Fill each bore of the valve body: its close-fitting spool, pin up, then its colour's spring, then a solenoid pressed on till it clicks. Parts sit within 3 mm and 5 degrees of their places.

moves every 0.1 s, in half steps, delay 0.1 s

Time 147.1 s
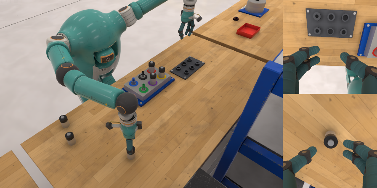C544 R484686369500600500497500600052t500465645i512534647m488534647e426635414 L559659533500600500431500427040t500529645i512472647m488473646e542620603

R499540501t500505500i500495500e489510494
R499546501i500495500m500495500
R500538500t500504499i500496499m500496499
R500534500t500513497i500489498m500489498
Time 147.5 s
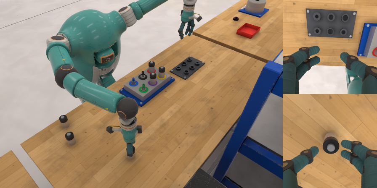C544 R484693369500600500497500600043t500469645i512529647m488529647e424637413 L559659533500600500431500427040t500529645i512472647m488473646e542621603

R500520500t500503499i500497499m500497499
Rt500497502i500502501m500502501
Rt500494502i500505501m500505501
Ri500503501
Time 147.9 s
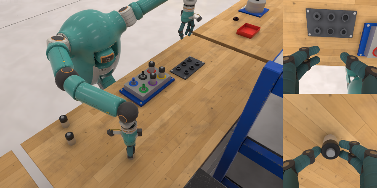C544 R484697369500600500497500600036t500473645i512526646m488526646e424639413 L559659533500600500431500427040t500529645i512472647m488473646e542621603

Rt500499500
Rt500504500i500496500m500496500
Rt500505500i500495500m500495500
Rt500505500i500495500m500495500
Rt500505500i500495500m500495500
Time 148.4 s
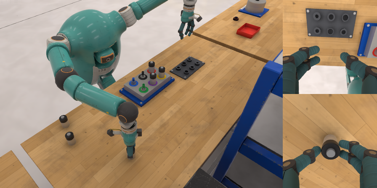C544 R484697369500600500497500600033t500474646i512525647m488524647e424639413 L559659533500600500431500427040t500529645i512472646m488473646e542621603

Rt500505500i500495500m500495500
Rt500507497i500494498m500494498
Rt500522491i500483494m500483494
Rt500535481i500472488m500473488
R500498503t500537478i500470486m500470486
R501490513t500537478i500468485m500469486
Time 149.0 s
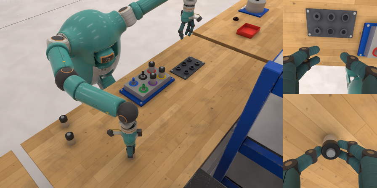C544 R484697369500600500497500600026t500478645i512522646m488521646e424639413 L559659533500600500431500427040t500529645i512472647m488473646e542621603

R503480527t500536479
R506474557t500536480
R508472585
R512470601e466468496
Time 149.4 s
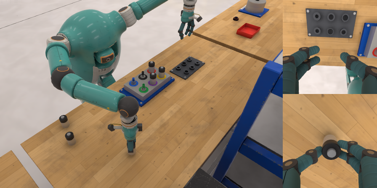C544 R485694375500600500497500600025t500479644i512522646m488521646e420636411 L559659533500600500431500427040t500529645i512472647m488473646e542621603

R512470604e482466501
R512470607e487468504
R510472605
R510470605
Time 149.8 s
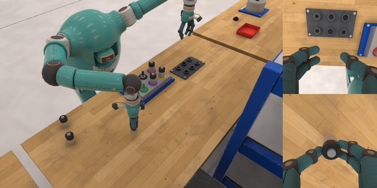C544 R488688398500600499497501600025t500479644i512522646m488521646e415629411 L559659533500600500431500427040t500529645i512472647m488473646e542621603

R512470604
R512472607
R512470607e519472518
R512470604e526472519
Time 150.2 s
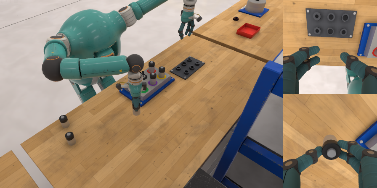C544 R491682420500600499497501600025t500479644i512522646m488521646e416625413 L559659533500600500431500427040t500529645i512472647m488473646e542621603

R512470604e532474522
R512472604e534474525
R510472605e537474528
R512470604e541474533
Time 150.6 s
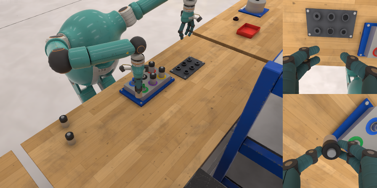C544 R493676443500600500497500600025t500479644i512522646m488521646e423619418 L559659533500600500431500427040t500529645i512472647m488473646e542621603

R512472604e544478536
R513472605e546472544
R512476607
R512486604
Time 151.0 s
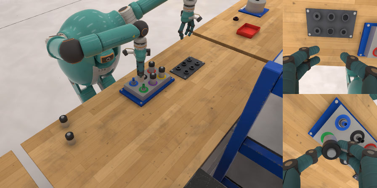C544 R496670466500600500497500600025t500479644i512522646m488521646e433613426 L559659533500600500431500427040t500529645i512472647m488473646e542620603

R511502597
R506520565
R503530535
R501522513
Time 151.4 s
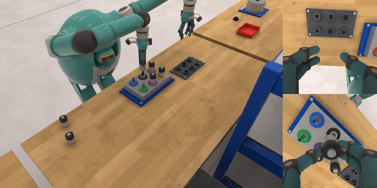C544 R498670485500600499497501600025t500479644i512522646m488521646e443611435 L559659533500600500431500427040t500529645i512472647m488473646e542620603

hold
hold
hold
R500508497504500502500
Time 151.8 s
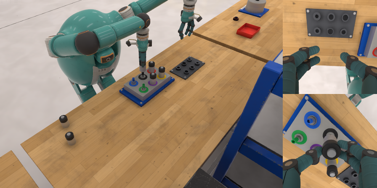C544 R498673487500600500497500600025t500479644i512522646m488521646e444612436 L559659533500600500431500427040t500529645i512472647m488473646e542620603

R500518497507500502500e496510490
R500528497506500500500e500514492
R501534499e502514493
R500536500
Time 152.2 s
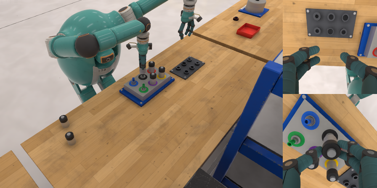C544 R499677487499600503497497600025t500479644i512522646m488521646e444615434 L559659533500600500431500427040t500529645i512472647m488473646e542621603

R500532500
R500522500
R500516500
R500514500
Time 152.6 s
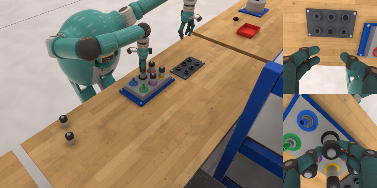C544 R499684487500600503497497600025t500479644i512522646m488521646e445618434 L559659533500600500431500427040t500529645i512472647m488473646e542621603

R500514500
R500516500t500535481
R500522500
R500526500
